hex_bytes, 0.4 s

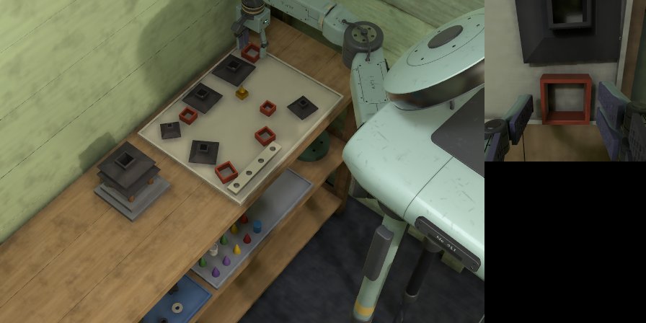R 20 1452 1458, 0 100 0, -78 0 62, 61. Base. Camera 2247, -1 81 58, 100 1 0

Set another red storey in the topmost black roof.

80280189E8008008007D0800800800
